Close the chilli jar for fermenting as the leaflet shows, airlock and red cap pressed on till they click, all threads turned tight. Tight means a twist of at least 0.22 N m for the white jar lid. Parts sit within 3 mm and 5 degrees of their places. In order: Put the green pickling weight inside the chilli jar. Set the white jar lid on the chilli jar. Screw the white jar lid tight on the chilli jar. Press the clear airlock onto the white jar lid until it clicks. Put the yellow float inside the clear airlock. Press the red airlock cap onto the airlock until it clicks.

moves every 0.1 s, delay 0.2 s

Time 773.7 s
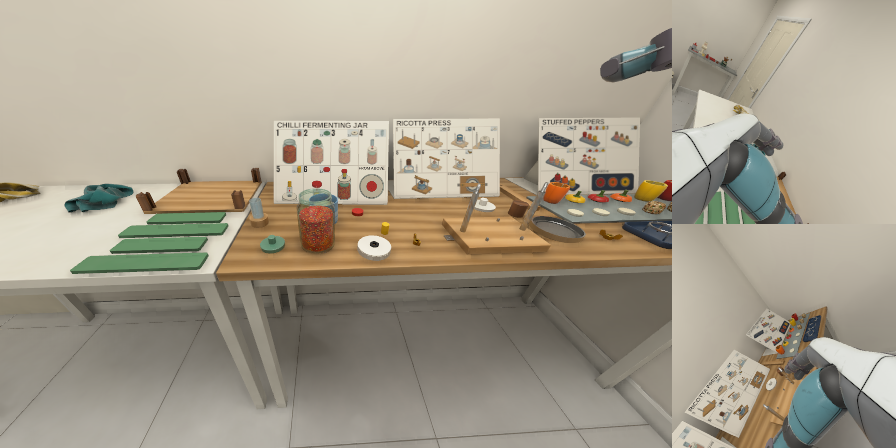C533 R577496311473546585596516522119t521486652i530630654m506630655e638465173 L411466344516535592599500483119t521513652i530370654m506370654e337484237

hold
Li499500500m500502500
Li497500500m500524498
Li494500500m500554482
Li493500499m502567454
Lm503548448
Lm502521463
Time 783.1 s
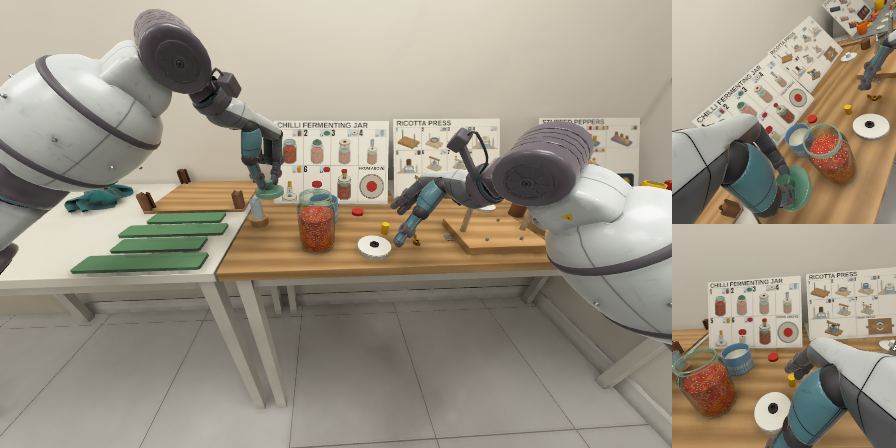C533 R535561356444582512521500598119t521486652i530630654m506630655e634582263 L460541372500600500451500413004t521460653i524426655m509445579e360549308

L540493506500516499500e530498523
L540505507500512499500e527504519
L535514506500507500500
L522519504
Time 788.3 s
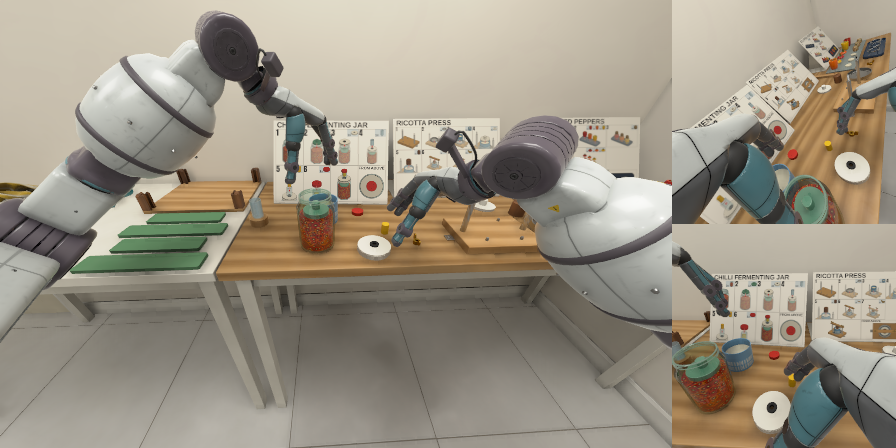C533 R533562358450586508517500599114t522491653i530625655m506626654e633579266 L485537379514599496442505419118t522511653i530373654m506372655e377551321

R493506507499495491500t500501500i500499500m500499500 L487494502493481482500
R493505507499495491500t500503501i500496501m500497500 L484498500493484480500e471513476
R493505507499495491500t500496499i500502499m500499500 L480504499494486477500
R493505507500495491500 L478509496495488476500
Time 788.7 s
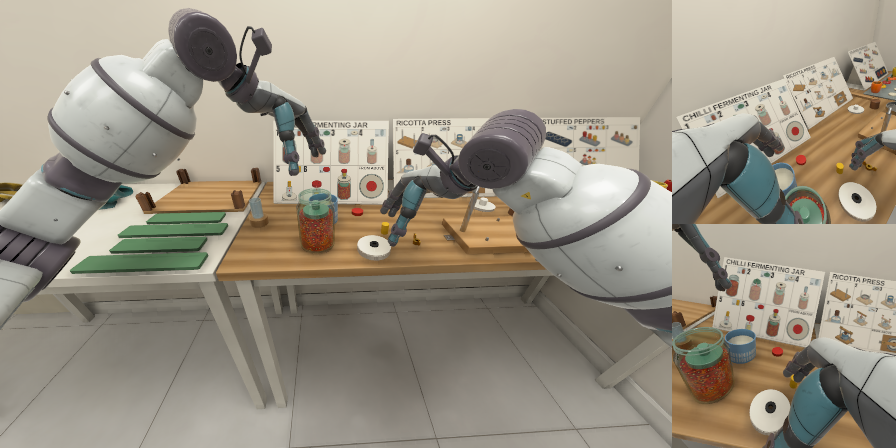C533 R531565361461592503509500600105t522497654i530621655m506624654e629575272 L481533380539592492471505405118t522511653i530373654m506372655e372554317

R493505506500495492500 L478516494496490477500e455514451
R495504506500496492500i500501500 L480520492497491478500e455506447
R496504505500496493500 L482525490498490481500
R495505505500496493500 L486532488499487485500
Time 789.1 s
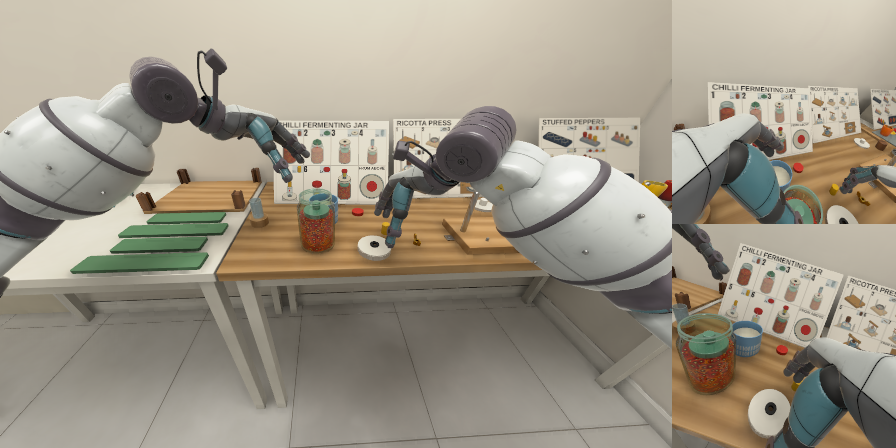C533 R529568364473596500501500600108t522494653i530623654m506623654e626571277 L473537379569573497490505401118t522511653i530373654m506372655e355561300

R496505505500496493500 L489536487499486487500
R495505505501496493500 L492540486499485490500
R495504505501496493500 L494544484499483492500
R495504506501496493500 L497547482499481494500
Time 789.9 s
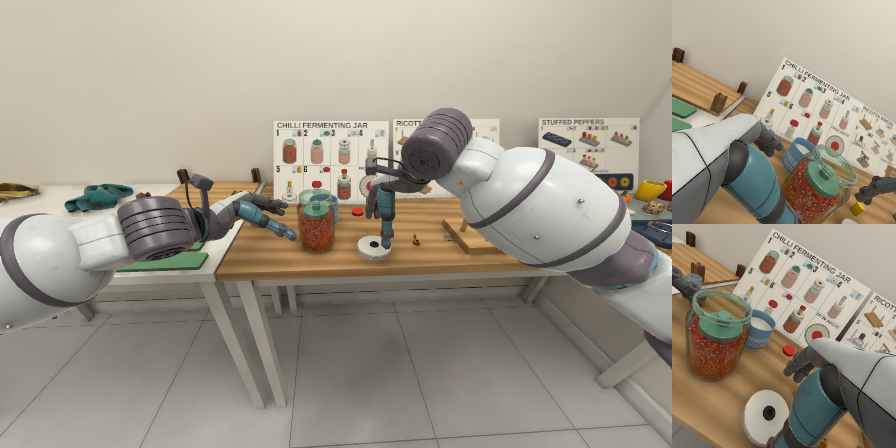C532 R525572369495600499488500599109t522494653i530623655m506623654e620565285 L467570367581548533538501407118t522511653i530373655m506372655e334560268

L502510496
R500500500 L501503499
hold
L500500500500500500500
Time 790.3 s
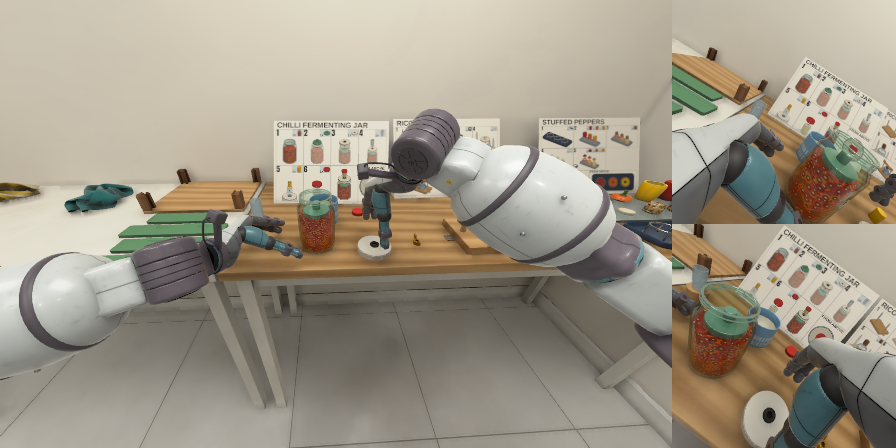C533 R525573370500600499485501599109t522494653i530623655m506623654e618564287 L467578364577547544550500413118t522511653i530373655m506372655e337571267

hold
hold
R500508499t500502500i500497500m500497500 L506501505t500496501i500502500m500502500
R499516499t500504500i500495500m500495500 L513502511t500494501i500504500m500504500
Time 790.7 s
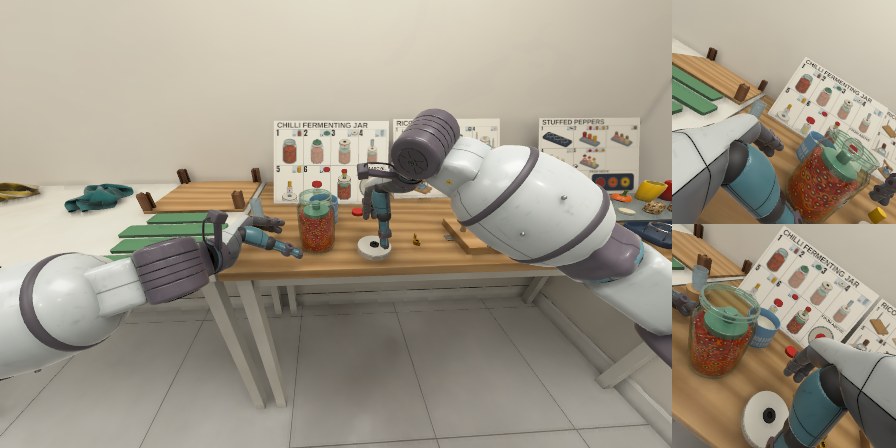C533 R525573370500600500485500599109t522494653i530623655m506623654e618564287 L467578364577547544550500413118t522511653i530373655m506372655e337571267

R499524500t500504500m500495500e500517495 L522504516i500504500m500505500
R500528501t500504500i500496500m500495500 L527505518i500504500m500505500
R500525500t500504500i500496500m500495500 L528504517i500505500m500505500
R500516499t500504500i500495500m500495500 L525502515m500505500e528525523
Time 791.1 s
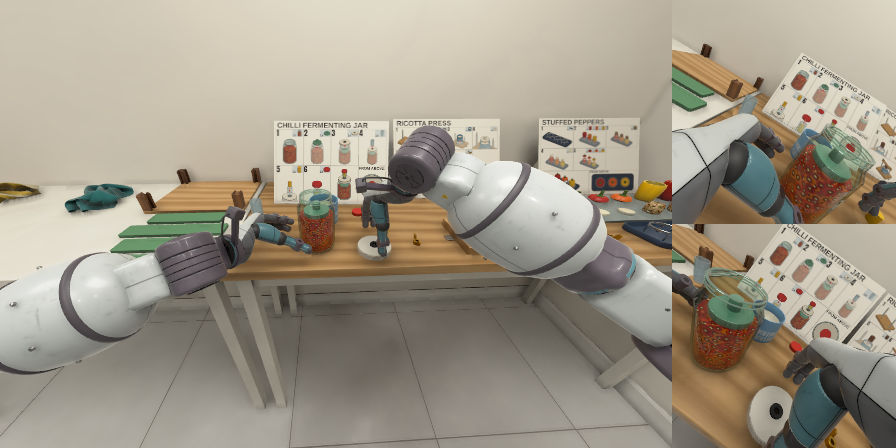C533 R524580369500600499485501599100t522498654i530618655m506618654e618567286 L474579369577547543549499413108t522506654i530378655m506377655e343581273

R500508499t500504500i500496500m500495500 L519501510t500505499i500504500m500505500
Rt500503500i500495500m500495500 L512500506i500504500m500505500
Rt500503500i500495500m500495500 L506500503i500504500m500505500
Rt500503500i500495500m500495500 Li500504500m500505500
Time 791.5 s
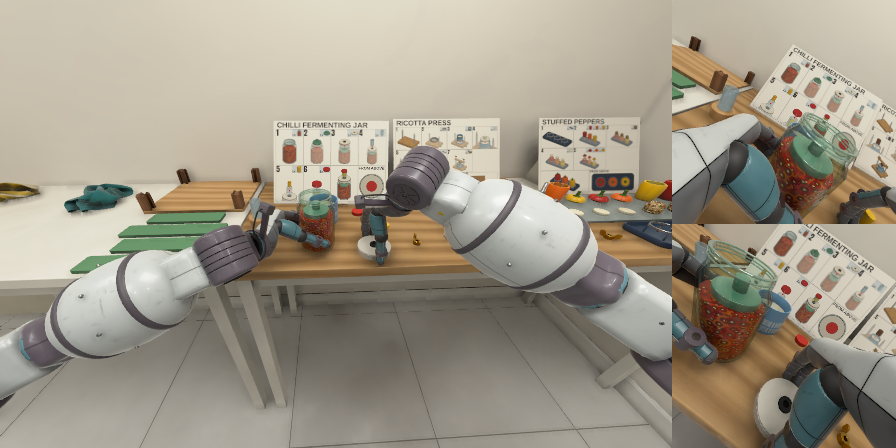C533 R524587369500600500486500599089t522503654i530612655m506612654e619572284 L483580375577547543549499413104t522508654i529383655m506383655e355593282

Rt500499500i501500500m500495500 Li500504500m500505500
Ri501500500m499500500 Li500499500m499500500
Rt500513500i500492500m500497500 Lt500491502i500504500m500502499
Rt501529499i499482499m500492499 Lt500478504i500513501m500506500
R500500500t502539496i499476498m500488498 Lt500464504i500522500m500512499
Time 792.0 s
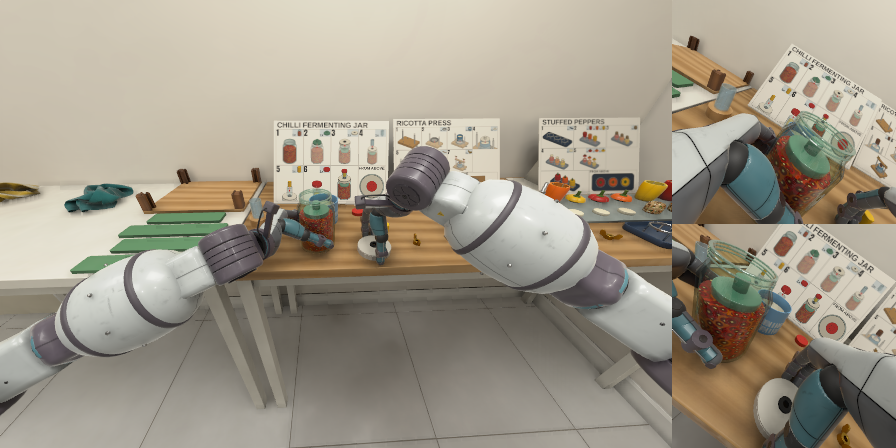C533 R524587369500600500485500599086t522503654i530609655m506608654e619572284 L484580375577547544549500413102t522510653i529387655m506387655e357594284

Ri499476498m500487498 Lt501466502i500523499m500513499
Rt502538495i499474497m501485498 Lt501468501i500525499m500514499
R500499500
R500493500
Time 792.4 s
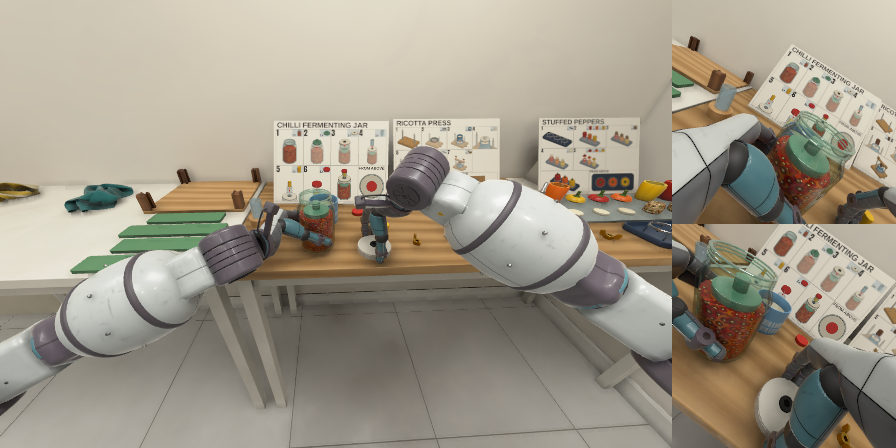C533 R524587369500600500485500599080t522507653i530608654m505607654e619572284 L484580375577547544550500413090t522499656i530389655m506388654e357594284

R500484500500499500500
R499474501500496500500
R498465501500493500500
R496457502500490500500
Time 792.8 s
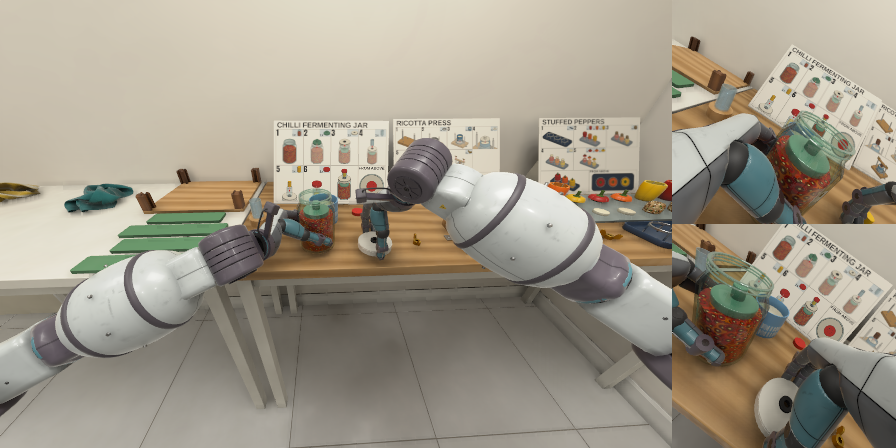C533 R524582369500600500484500599080t521506653i530607654m506607654e619570284 L484580375576547544550500413089t522498655i530389655m506388655e357595284

R493452505500488500500
R489452507500486500500e488476515
R485453508500485500500e484478516
R480456508500485500500
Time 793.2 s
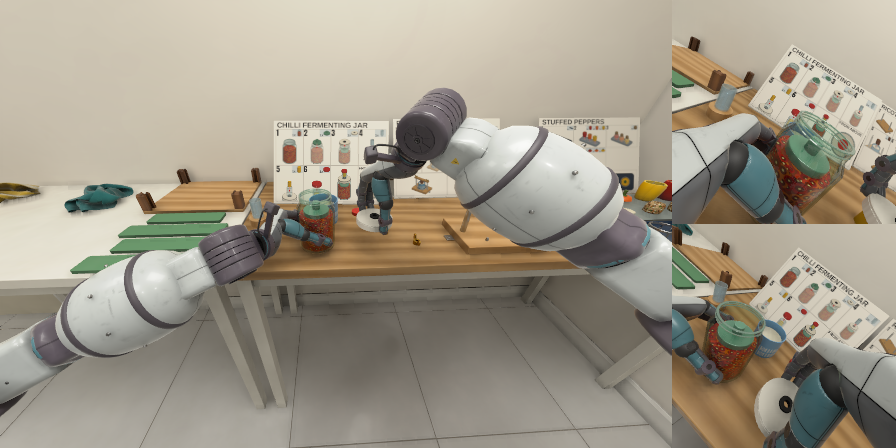C533 R522563371500600500468500595080t521506653i530607654m506607654e617560289 L484580375576547544550500413089t522498655i530389655m506388655e357595284

R475458508500484501500
R469465506500484501500
R463472504500485500500
R456483503501488500500
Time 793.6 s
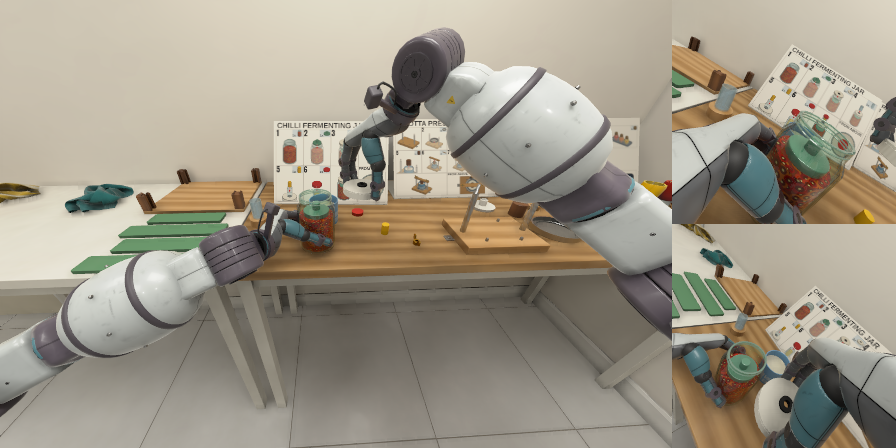C533 R512545374500600499447501585080t521506653i530607654m506607654e609550296 L484581376576547544550500413089t522498655i530389655m506388655e357595284

R453493502501492500500
R457505501500495501500
R464512501500497501500e485492507
R478517500e497492502
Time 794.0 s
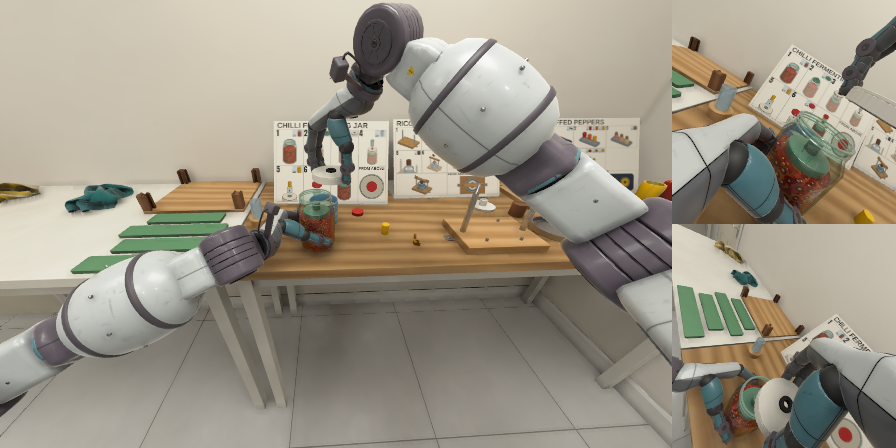C533 R493539375500600500434500575080t521506653i530607654m506607654e595543304 L484581375576547544550500413089t522498655i530389655m506388655e358595284

R490516500e503497499
R498512500e505500498
hold
hold
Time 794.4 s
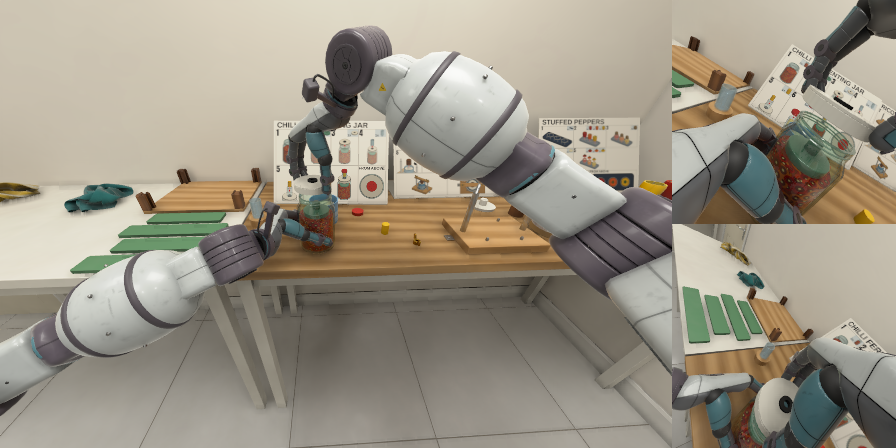C533 R484545375500600500432500573080t521506653i530607654m506607654e591540306 L484580375577547544550500413089t522499655i530389655m506388655e357595284

hold
R501504500
R502508501499500500500
R503510501
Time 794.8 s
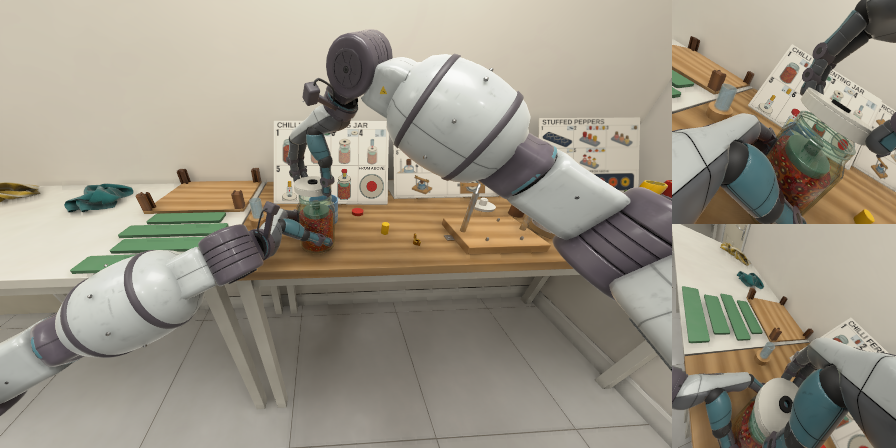C533 R485546375500600500432500574080t521506653i530607654m506607654e592540306 L484580375577547544550500413089t522499655i530389655m506388655e357594284

R502510500499500500500
R501510500
R500508500
R500505500
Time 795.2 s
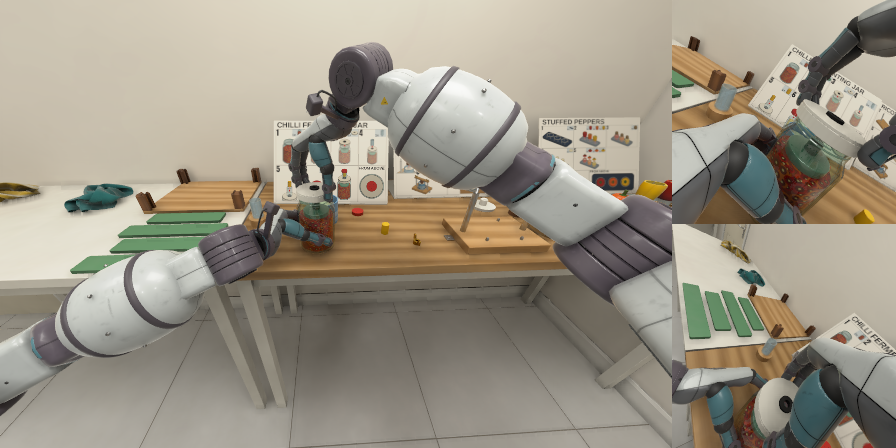C533 R486550375500600498432501574080t521506653i530607654m506607654e593542305 L484580375577547544550500413089t522499655i530389655m506388655e357594284

R500502500
hold
hold
R500502500499512500500t502533497i499480499m500489499
R500502501499525500500t502528498i499483499m500491499e496496502
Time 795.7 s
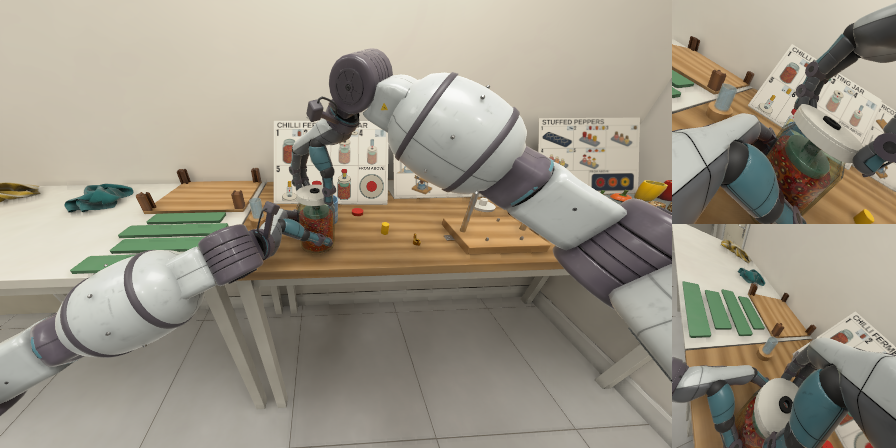C533 R486551375500600499432501574080t521506653i530606654m506606654e593544305 L484580375577547544550500413089t522498655i530389655m506388655e357594284

R499502501499537500500t502525499i499484500m500492499e489497505
R499502501499546499500t501522500i499486500m501493500
R498503501499551499500t501520500i500487500e472484511
R498503501500553499500t501520500i500488500m501494500
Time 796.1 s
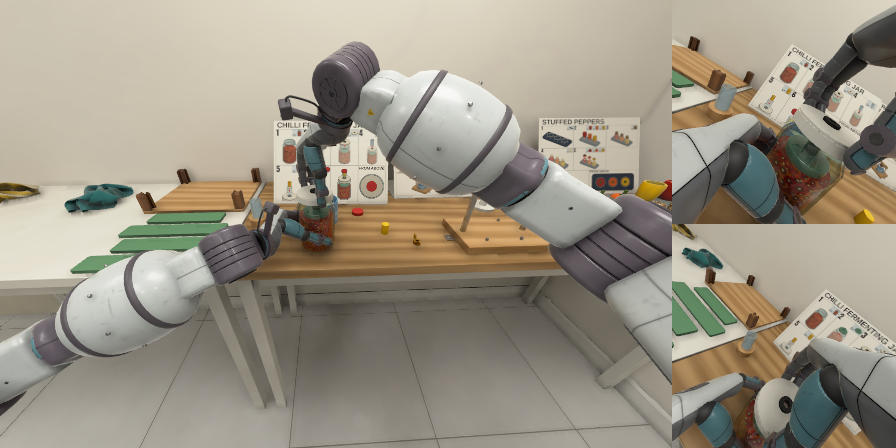C532 R485551376498600498468501595081t521505653i530607654m505606654e592542306 L484580375577547544550500413089t522498655i530389655m506388655e357594284

R498503501499552499500t502519500i500489500e463461511
R498503502498551499500t504518500i499490500e466440506
R499503502498552498500e460432502
R500503502498553499500t506518500e453433498
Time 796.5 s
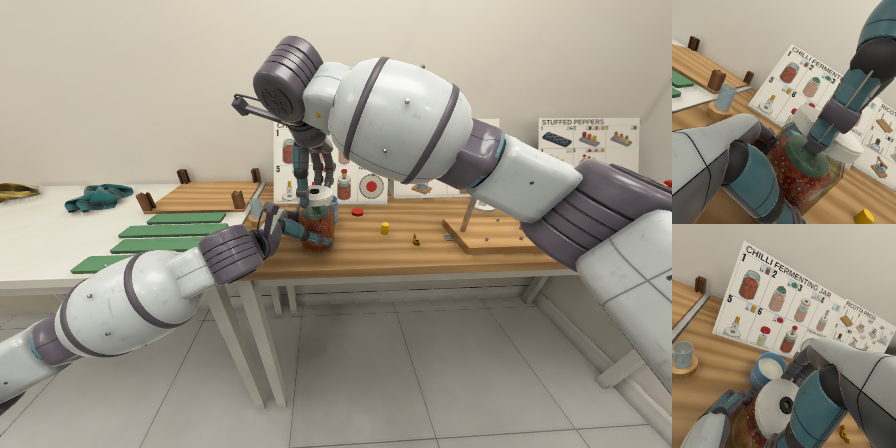C532 R485551376496600499544502590081t519505653i530606655m506607654e580532310 L484580376577547544550500413089t522498655i530389655m506388655e357594284

R500503502499554499500m500494500e447434493
R501503502499554500500e441439490
R501503503499554500500e439450487
R501502503499553500500e438464487
